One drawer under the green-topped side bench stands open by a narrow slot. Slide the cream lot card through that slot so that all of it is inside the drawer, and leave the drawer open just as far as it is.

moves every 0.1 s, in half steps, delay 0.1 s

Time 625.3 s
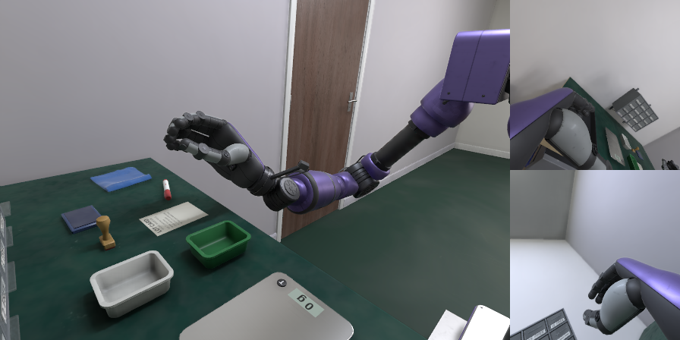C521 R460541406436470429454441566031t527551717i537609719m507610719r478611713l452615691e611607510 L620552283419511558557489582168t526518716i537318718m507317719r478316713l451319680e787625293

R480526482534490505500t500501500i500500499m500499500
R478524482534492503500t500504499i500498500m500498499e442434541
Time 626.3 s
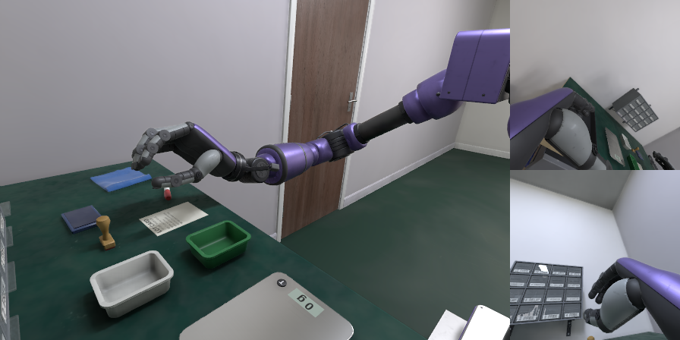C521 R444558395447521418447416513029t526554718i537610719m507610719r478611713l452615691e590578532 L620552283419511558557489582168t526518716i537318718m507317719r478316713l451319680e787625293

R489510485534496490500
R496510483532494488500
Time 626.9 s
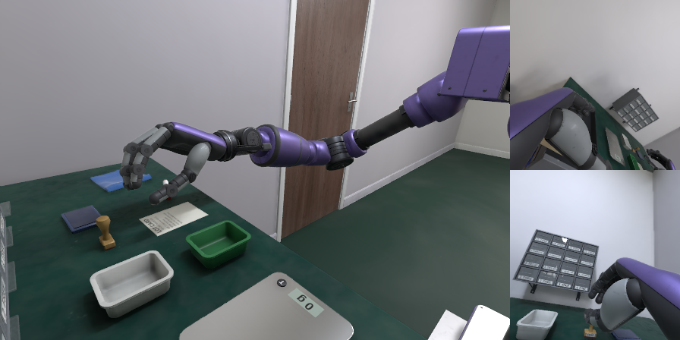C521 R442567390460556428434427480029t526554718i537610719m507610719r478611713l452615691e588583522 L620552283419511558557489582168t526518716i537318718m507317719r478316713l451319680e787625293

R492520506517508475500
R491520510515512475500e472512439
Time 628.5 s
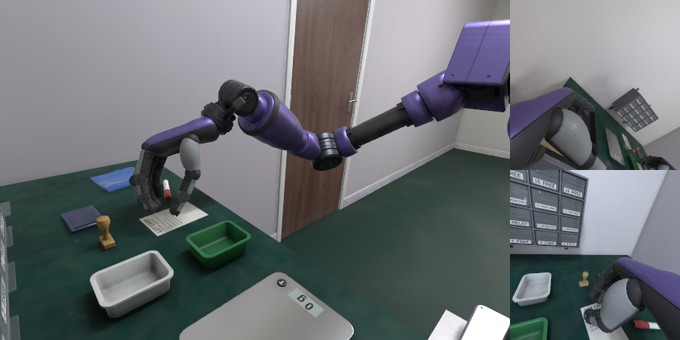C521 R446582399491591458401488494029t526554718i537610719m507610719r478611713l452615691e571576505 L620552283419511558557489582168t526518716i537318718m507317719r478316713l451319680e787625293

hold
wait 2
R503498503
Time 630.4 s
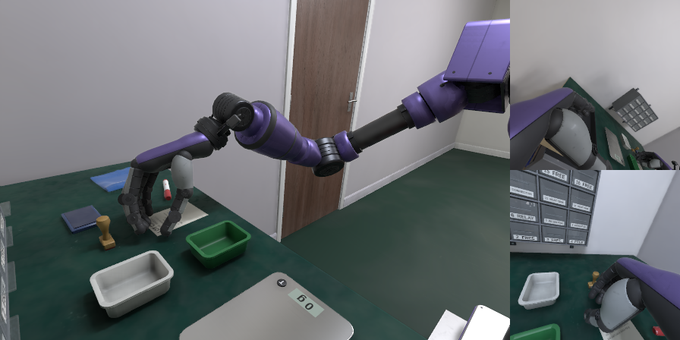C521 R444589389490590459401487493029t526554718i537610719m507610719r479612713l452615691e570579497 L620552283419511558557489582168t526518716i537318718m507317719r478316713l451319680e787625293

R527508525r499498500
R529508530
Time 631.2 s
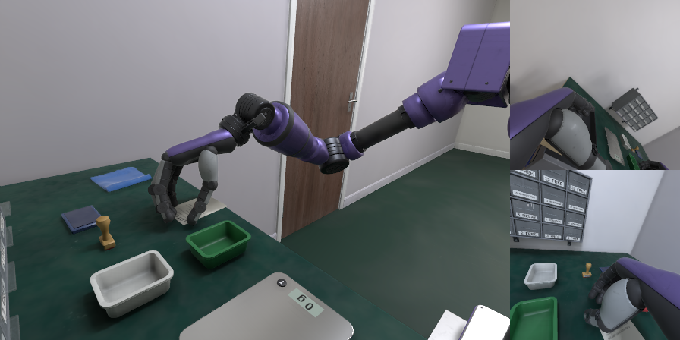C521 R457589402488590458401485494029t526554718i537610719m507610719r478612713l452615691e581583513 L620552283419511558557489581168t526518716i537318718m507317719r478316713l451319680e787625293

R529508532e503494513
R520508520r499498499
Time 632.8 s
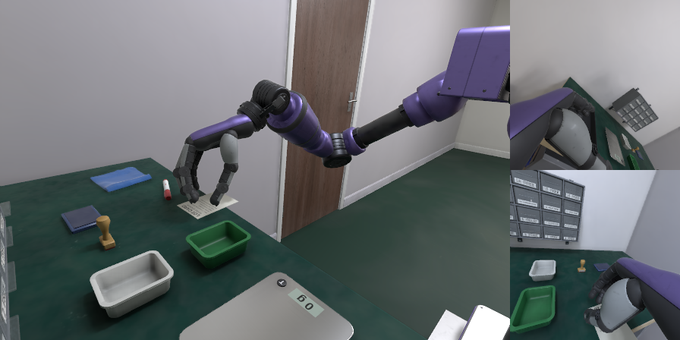C521 R469582414491590458401487494029t526554718i537610719m507610719r478611713l452615691e587581524 L620552283419511558557489582168t526518716i537318718m507317719r478316713l451319680e787625293

R516498517502502509500t500503500i500497500m500497500r500497500l500496500
R532500535505502520500t500505499i500498500m500499500
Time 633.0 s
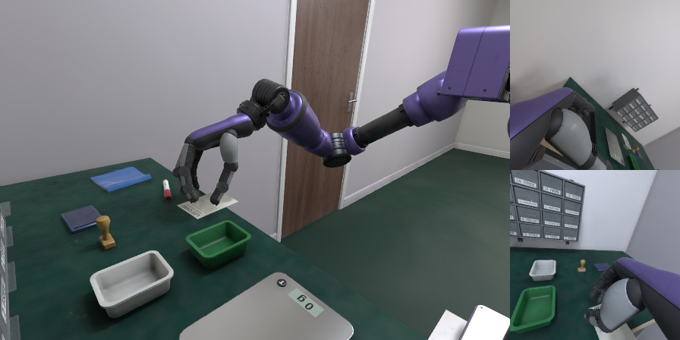C521 R469581414491590458401488494029t526554718i537610719m507610719r478611713l452615691e586580524 L620552283419511558557489582168t526518716i537318718m507317719r478316713l451319680e787625293

R547498549507504529500t500503500i500498500m500497500r500497500l500497500e574562502
R552502555506504533500t500505499i500498500m500499500e591578492
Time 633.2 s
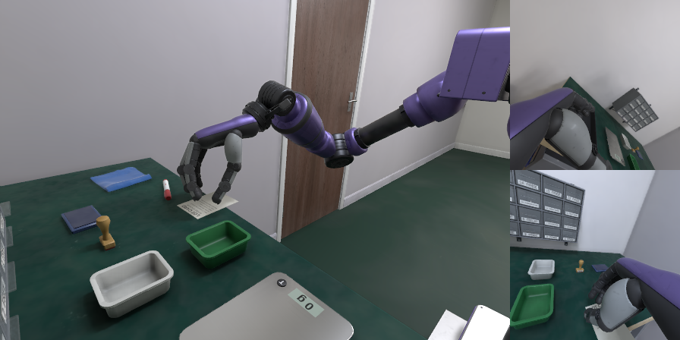C521 R471581417484590460402480494025t526556718i537608719m507608719r478609713l452612691e592583527 L620552284419511558557489581168t526518716i537318718m507317719r478316713l451319680e787625293

R554508557508504533500t500499500i500499500m500498500e600568505 L502500500
R554508561510504532500e601550516
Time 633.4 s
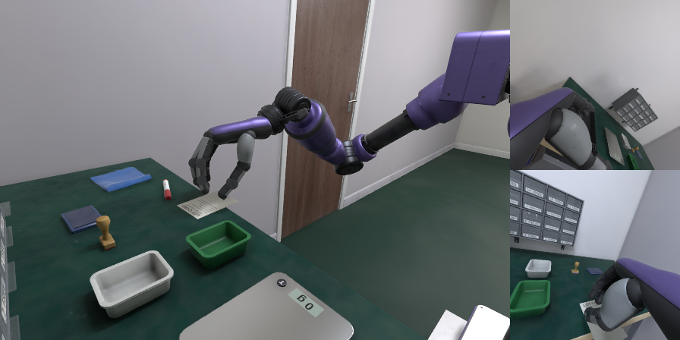C521 R476580423471588462406467496023t527558717i537607719m507607719r478608713l452611691e604592528 L620552283419511558557489581168t526518716i537318718m507317719r478316713l451319680e787625293

R555504560510504532500e608542513
R554510555509504531500e614540507
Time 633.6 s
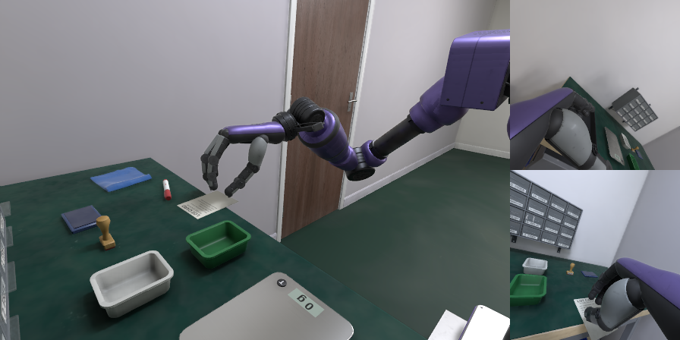C521 R481581430459584466411455496022t526558717i537607719m507607719r478608713l452611691e618599530 L620552284419511558557489581168t526518716i537318718m507317719r478316713l451319680e787625293

R547520549509504531500
R542530546508504533500
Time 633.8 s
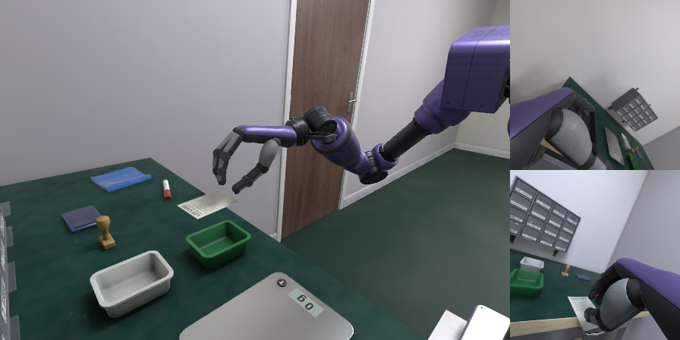C521 R486581436447579469417444496023t526557717i537607719m507606719r478608713l452611691e634604532 L620552284419511558557489581168t526518716i537318718m507317719r478316713l451319680e787625293

R533544531510506534500e614538467
R527558515508506533500e602534458
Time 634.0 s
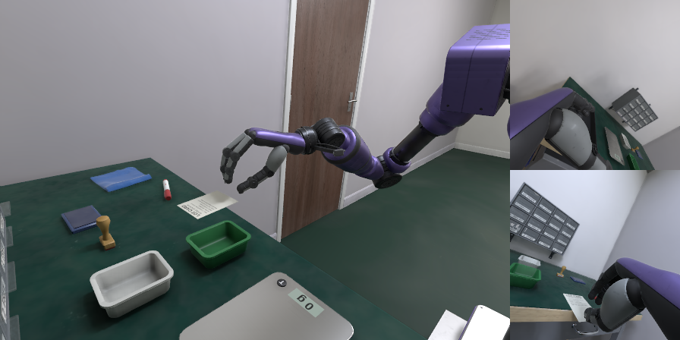C521 R489583441437573473425434495023t526557717i537607719m507606719r478608713l452611691e649608531 L620552284419511558557489581168t526518716i537318718m507317719r478316713l451319680e787625293

R515562498508506533500e581542432
R505560487506504533500e564554403
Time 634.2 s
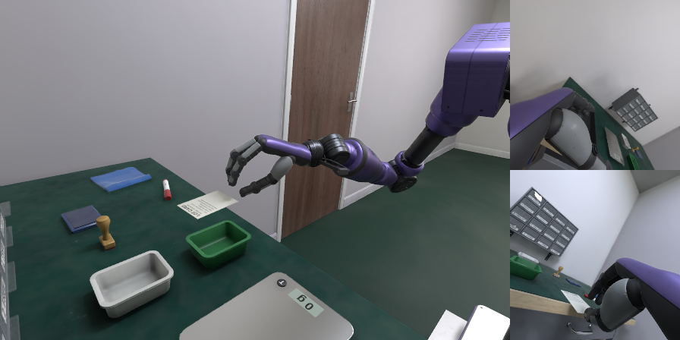C521 R491588444427564477435424494023t526557717i537607719m507606719r478608713l452611691e663611527 L620552284419511558557489582168t526518716i537318718m507317719r478316713l451319680e787625293

R494540474506502526500e531554386
R484520467506502518500e499546390
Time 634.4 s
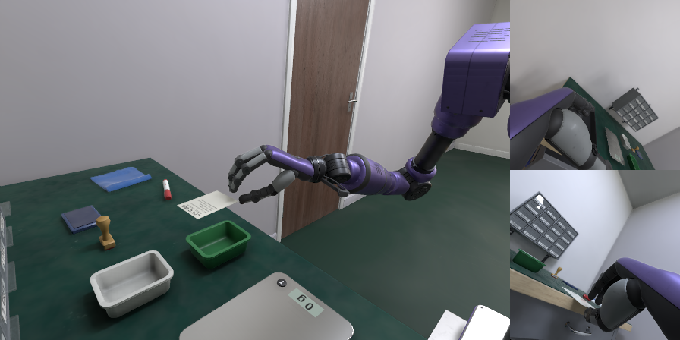C521 R491594443419555480445416493023t526557717i537607719m507606719r478608713l452611691e673617517 L620552284419511558557489582168t526518716i537318718m507317719r478316713l451319680e787625293

R481500470503502511500e478532416
R488498481500502506500e474520450
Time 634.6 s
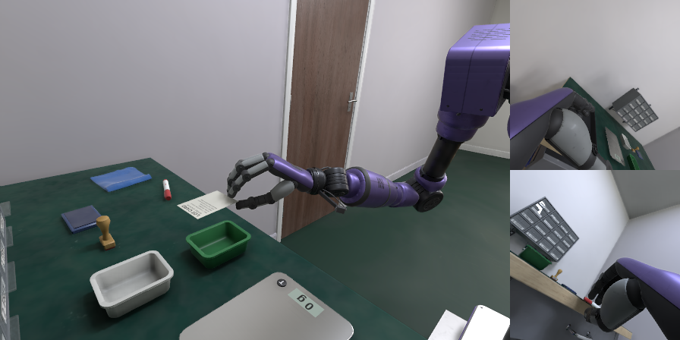C521 R489596439414548482453412491023t526557717i537607719m507606719r478608713l452611691e676622504 L620552284419511558557489582168t526518716i537318718m507317719r478316713l451319680e787625293

R496498491e477510478
Re479504493
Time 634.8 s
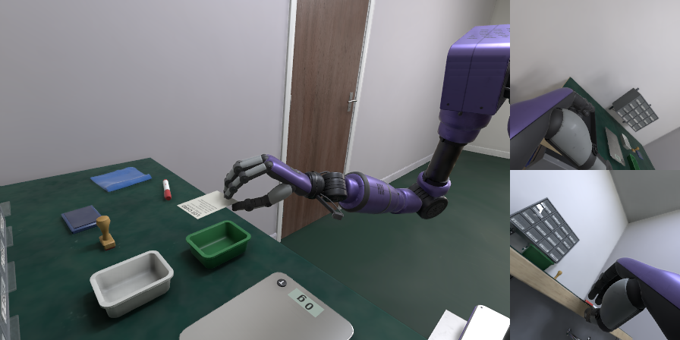C521 R487595437412545483456411491023t526557717i537607719m507606719r478608713l452611691e675624498 L620552284419511558557489582168t526518716i537318718m507317719r478316713l451319680e787625293

hold
hold
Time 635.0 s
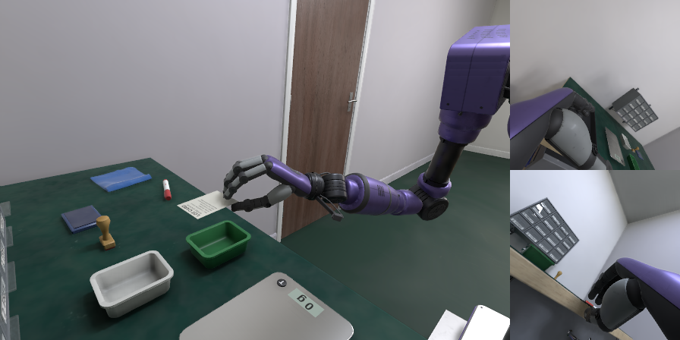C521 R487595436412545483456411492023t526557717i537607719m507606719r478608713l452611691e675624497 L620552284419511558557489582168t526518716i537318718m507317719r478316713l451319680e787625293

Rt500504500i500496500m500496500r500495500l500495500
hold
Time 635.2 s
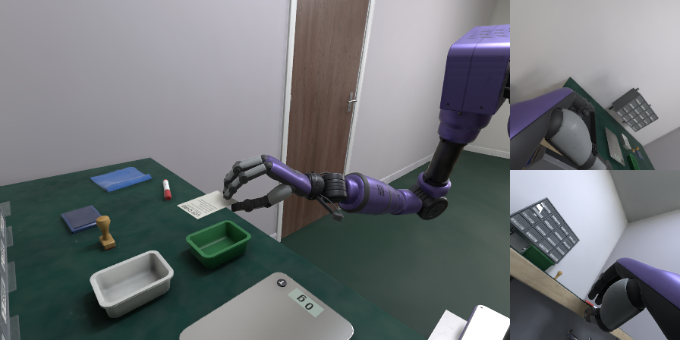C521 R487596436413546483455411492023t526557717i537607719m507606719r478608713l452611691e675624498 L620552284419511558557489582168t526518716i537318718m507317719r478316713l451319680e787625293

Ri500496500m500495500r500495500l500495500
Rt500503500i500495500m500495500r500495500l500495500
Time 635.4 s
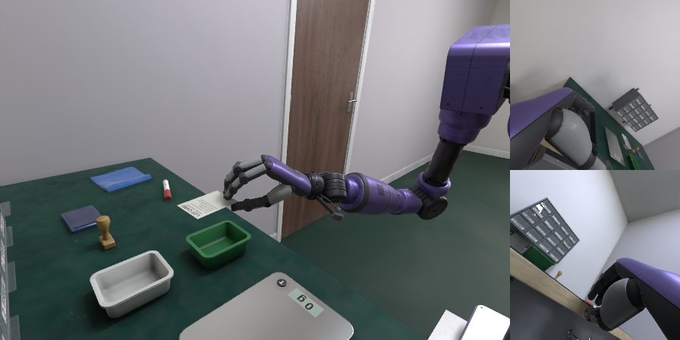C521 R487596436413546483455411492017t526560717i537604719m507603719r478604713l452607691e675624498 L620552283419511558557489582168t526518716i537318718m507317719r478316713l451319680e787625293

Rt500503500m500495500r500495500l500495500
Rt500503500i500495500m500495500r500495500l500495500
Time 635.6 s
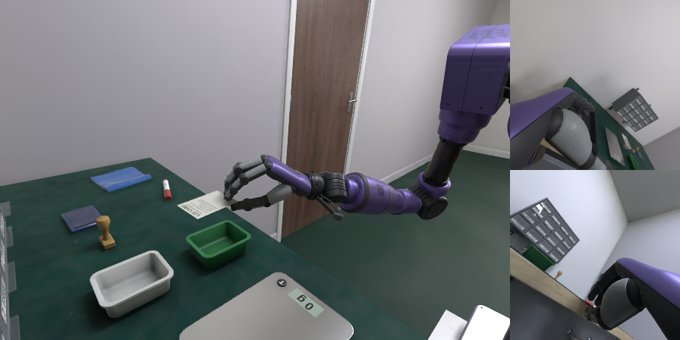C521 R487596436413546483455411492014t527561717i537602719m507601719r478602713l452605691e675624498 L620552283419511558557489582168t526518716i537318718m507317719r478316713l451319680e787625293

Rt500504500i500495500m500495500r500495500l500495500
Ri500495500m500495500r500495500l500495500
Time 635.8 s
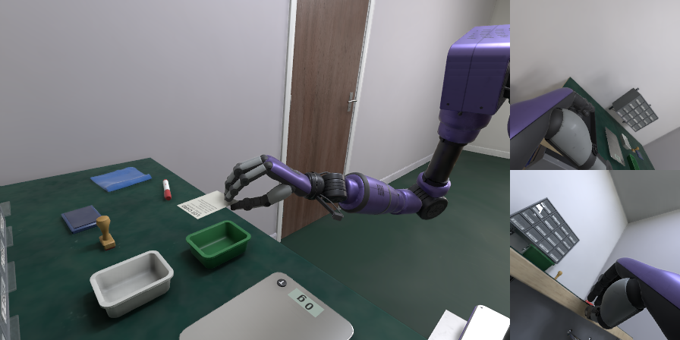C521 R487596436413546483455411492009t527563717i537599719m507597719r478598713l452601691e675624498 L620552283419511558557489582168t526518716i537318718m507317719r478316713l451319680e787625293

Rt499504500i500495500m500495500r500495500l500496500
Rt499504500i500496500
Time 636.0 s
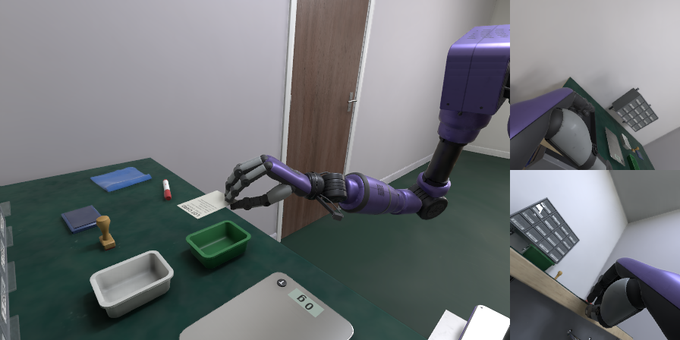C521 R487596436413546483455411492003t527565717i537595720m507594719r478595713l451598691e675624498 L620552284419511558557489582168t526518716i537318718m507317719r478316713l451319680e787625293

Rt500502499i500499499m500500499r500496500l500496500
Rt501506498i500497498m500499499
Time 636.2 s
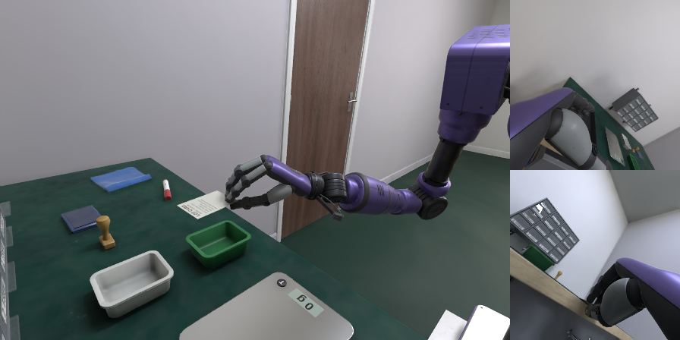C521 R487595436413546483455411492001t526566718i537594720m507593720r478592713l451596691e675624498 L620552284419511558557489582168t526518716i537318718m507317719r478316713l451319680e787625293

Rt501510496i500495497m500498498
Rt501509497
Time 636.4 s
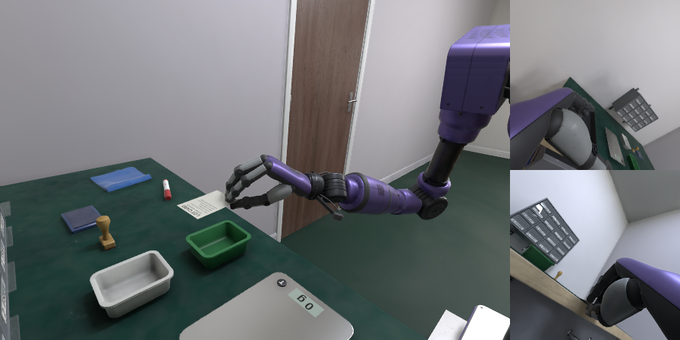C521 R487595436413546483455411492001t527567717i537595719m507593719r478590713l451594691e675624498 L620552283419511558557489582168t526518716i537318718m507317719r478316713l451319680e787625293

Ri499493498m500497499r500499500l500499500
hold
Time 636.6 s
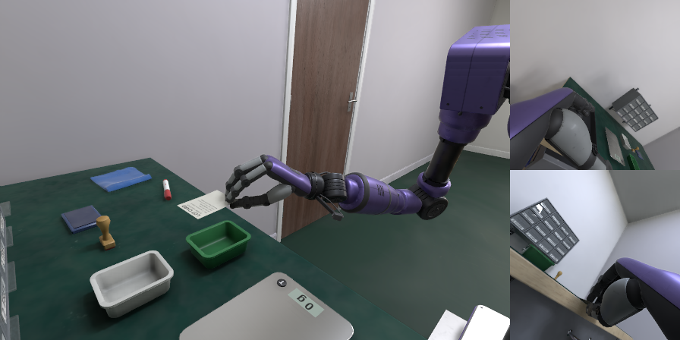C521 R487595436413545483455411492000t527569716i537594719m507593719r478589713l451593691e675624498 L620552284419511558557489582168t526518716i537318718m507317719r478316713l451319680e787625293

hold
hold
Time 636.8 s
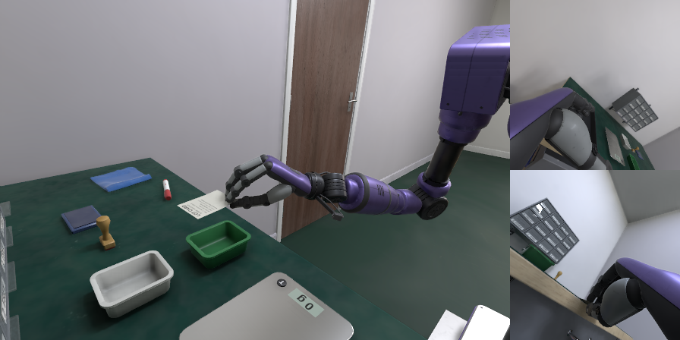C521 R487595436413545483455411492000t527569716i537594719m507593719r478589713l451592691e675624498 L620552284419511558557489582168t526518716i537318718m507317719r478316713l451319680e787625293

R500482498500498498500
R500460494501498494500
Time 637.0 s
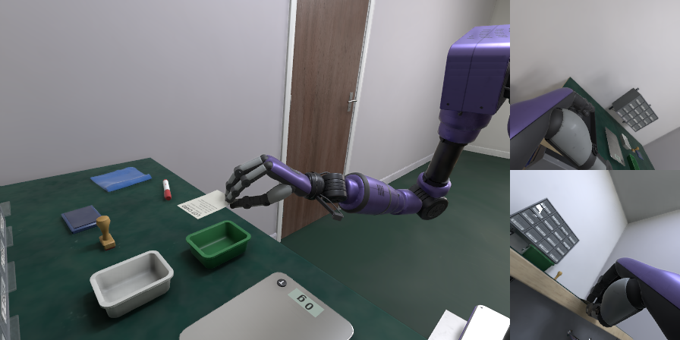C521 R487595436413545483455411492000t527569716i536594719m507593719r478589713l451592691e675624498 L620552283419511558557489582168t526518716i537318718m507317719r478316713l451319680e787625293

R499428487502496490500e415476575
R500404484503492486500e396474568
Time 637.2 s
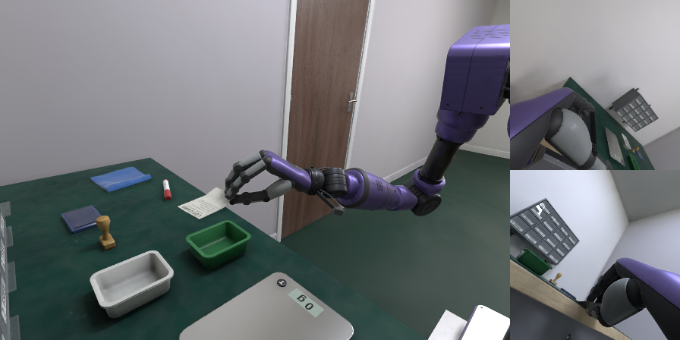C521 R487590435414548482453412491000t527569716i536592719m507592719r478588713l451592691e672623503 L620552284419511558557489582168t526518716i537318718m507317719r478316713l451319680e787625293

R503392480502490484500e383474553
R504390476502490486500e373470546
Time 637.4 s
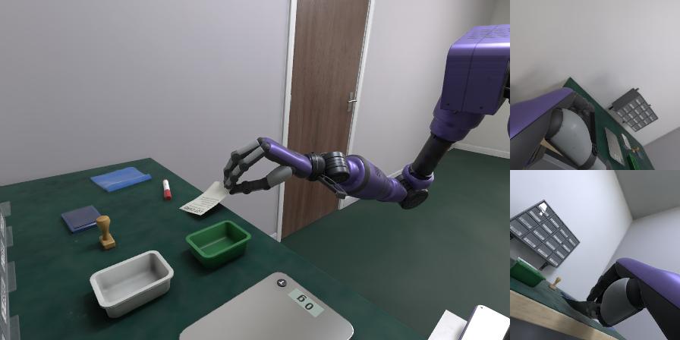C521 R487580433417553480448415489000t527570716i536592719m507592719r478588713l451592691e663620511 L620552284419511558557489582168t526518716i537318718m507317719r478316713l451319680e787625293

R505390472503490486500e367472520
R511396466504490485500
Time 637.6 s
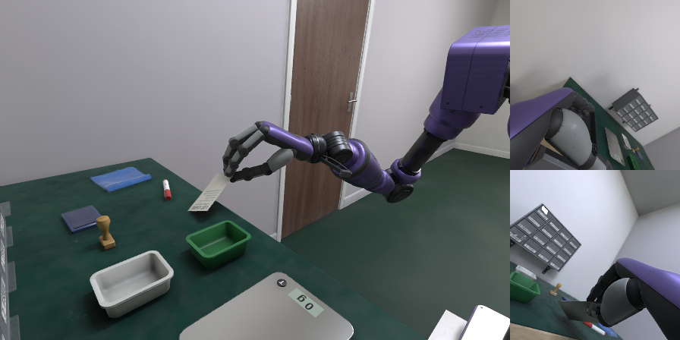C521 R487569430422558478444418486000t527570716i536592719m507592719r478588713l451592691e651616517 L620552284419511558557489582168t526518716i537318718m507317719r478316713l451319680e787625293

R518404453503488480500
R527414443502486476500m500497498
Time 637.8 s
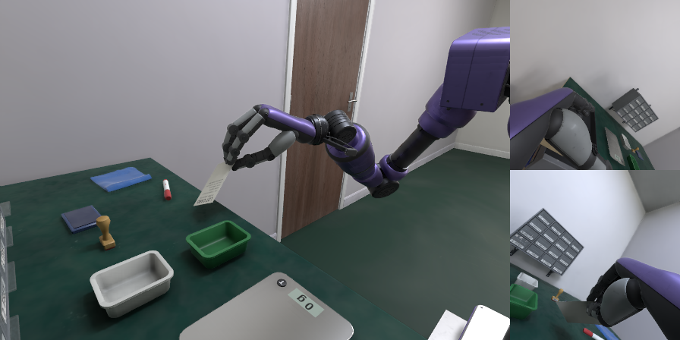C521 R489558425427564476439423483000t527570716i536592719m507592719r478588713l451592691e637612520 L620552283419511558557489582168t526518716i537318718m507317719r478316713l451319680e787625293

R533430436503484474500
R538444431505484474500
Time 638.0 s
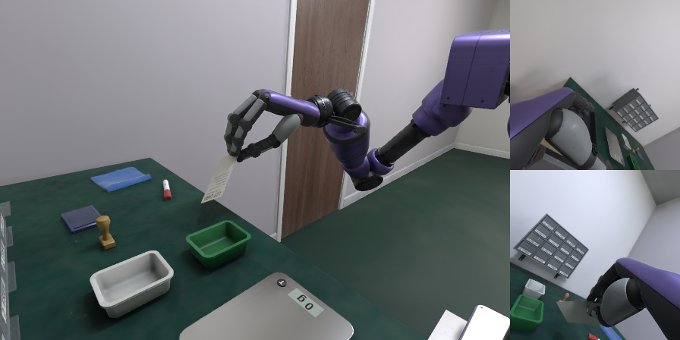C521 R492550418435571473432430479000t527570716i536592719m507592719r478588713l451592691e620605522 L620552284419511557557489582168t526518716i537318718m507317719r478316713l451319680e787625293

R540458432505484474500
R540468432503484474500
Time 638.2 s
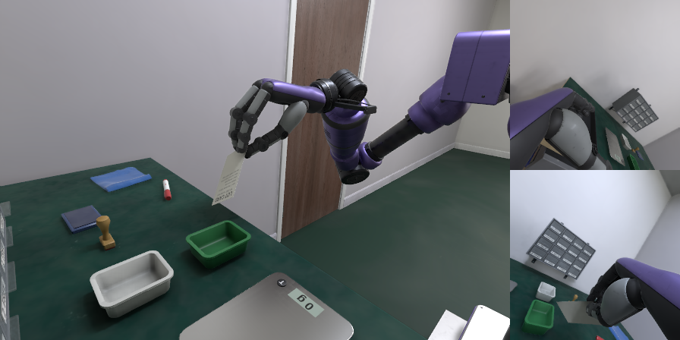C521 R497546410444578471427437473000t527570716i536592719m507592718r478588713l451592691e605598521 L620552284419511557556489582168t526518716i537318718m507317719r478316713l451319680e787625294

R540476432500484475500
R543482430502484476500
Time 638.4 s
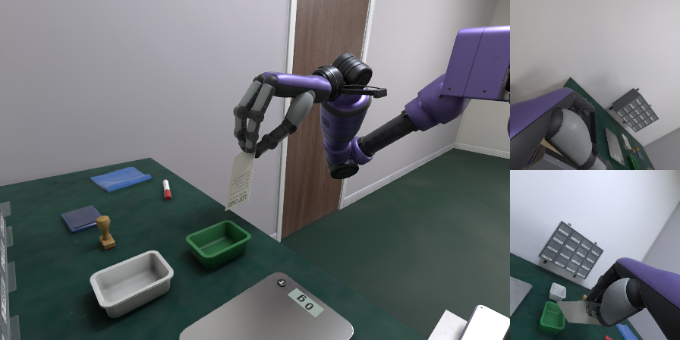C521 R502544403453583470422445469000t527570716i536592719m507592718r478588713l451592691e593591518 L620552284419511557556489582168t526518716i537318718m507317719r478316713l451319680e787625294

R545486429503484474500e409426468
R545490429501484471500e412398498
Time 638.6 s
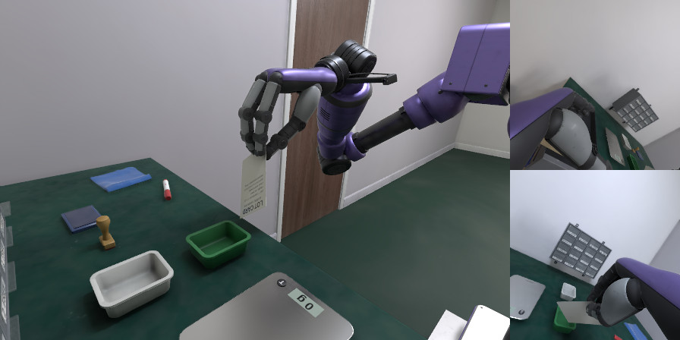C521 R508543395463588470419453464000t527570716i536592719m507592718r478588713l451592691e583584514 L620552284419511557556489582168t526518716i537318718m507317719r478316713l451319680e787625294

R548494432499482471500e425390512
R552504433500482469500e441428481
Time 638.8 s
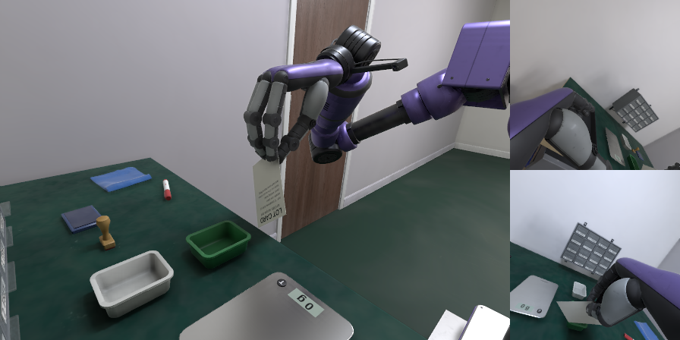C521 R513543387474592470417463459000t527570716i536592719m507592718r478588713l451592691e573573514 L620552283419511557556489582168t526518716i537318718m507317719r478316713l451319680e787625294

R557512430498482468500e456480439
R562526427498480468500
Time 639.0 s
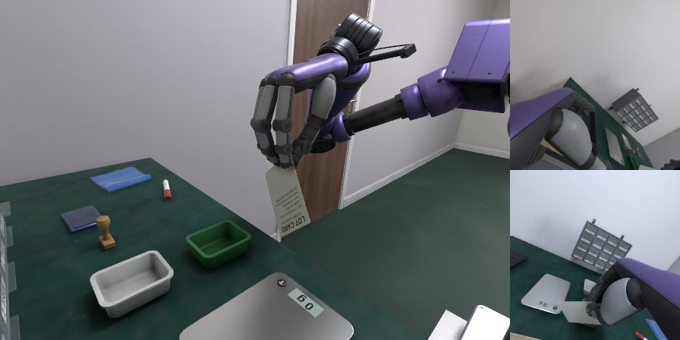C521 R520544380487595471415474453000t527570716i536592719m507592718r478588713l451592691e566562514 L620552284419511557556489582168t526518716i537318718m507317719r478316713l451319680e787625294

R565538432498480468500
R561538441497484470500
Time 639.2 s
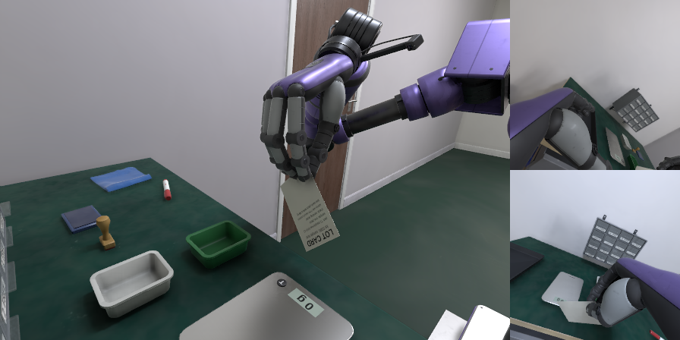C521 R528548373500596472416485447000t527570716i536592719m507592718r478588713l451592691e562562507 L620552283419511557556489582168t526518716i537318718m507317719r478316713l451319680e787625293

R555534448498486475500
R539526460499490481500
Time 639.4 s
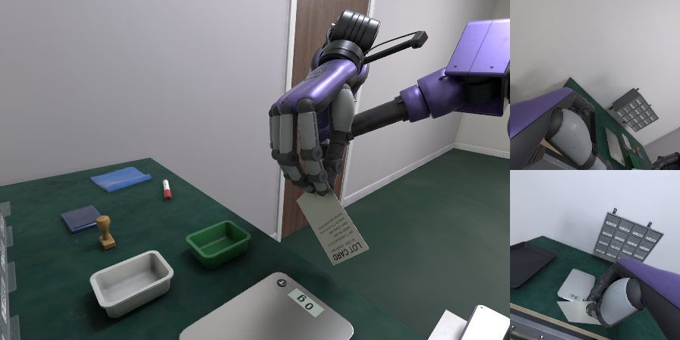C521 R535552368512596473418494443000t527570716i536592719m507592718r478588713l451592691e561564500 L620552284419511557557489582168t526518716i537318718m507317719r478316713l451319680e787625293

R525514475497494489500
R513506489
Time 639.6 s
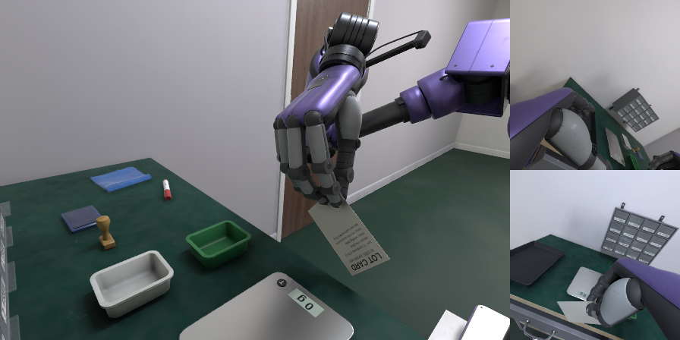C521 R539555364519595474420500440000t527570716i536592719m507592718r478588713l451592691e560566496 L620552283419511558557489582168t526518716i537318718m507317719r478316713l451319680e787625293

R505500495496500499500
R502498499498500500500
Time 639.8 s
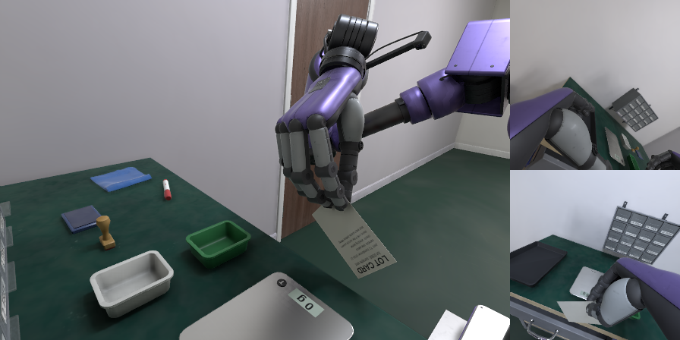C521 R540555363520594473421500439000t527570716i536592719m507592718r478588713l451592691e561567495 L620552284419511558557489582168t526518716i537318718m507317719r478316713l451319680e787625293

hold
hold
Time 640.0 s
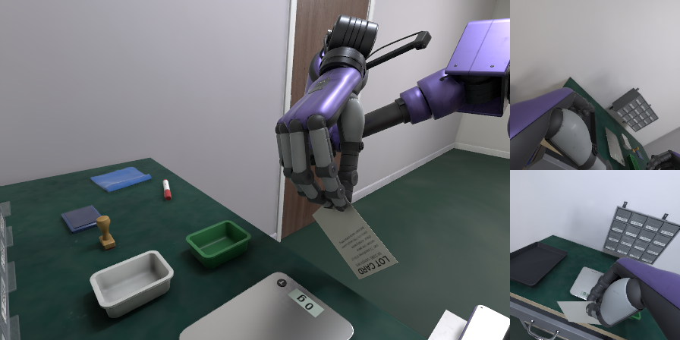C521 R540555363520594473421500439000t527570716i536592719m507592718r478588713l451592691e561567495 L620552283419511558557489582168t526518716i537318718m507317719r478316713l451319680e787625293

R500504498498498501500
R497514497498496501500
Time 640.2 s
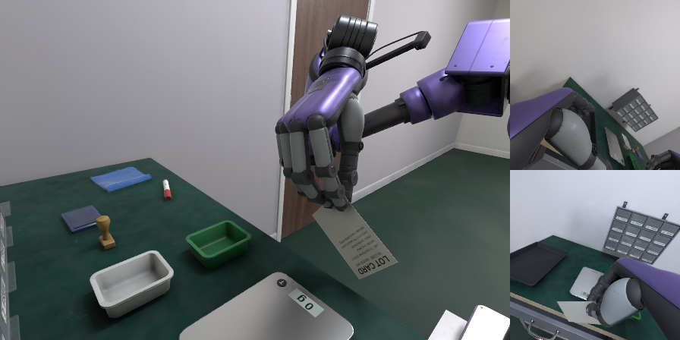C521 R540555363520594473421500439000t527570716i536592719m507592718r478588713l451592691e561567495 L620552284419511558557489582168t526518716i537318718m507317719r478316713l451319680e787625293

R495526497497494503500
R495534495495494505500
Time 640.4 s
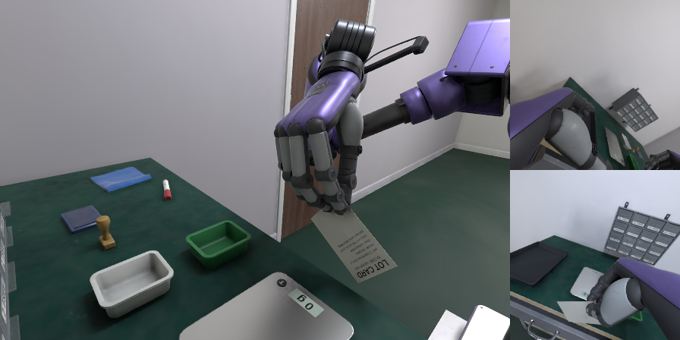C521 R539557362520594473422499437000t527570716i536592719m507592718r478588713l451592691e562568496 L620552284419511558557489582168t526518716i537318718m507317719r478316713l451319680e787625293

R499542496495496505500
R500546500497498503500
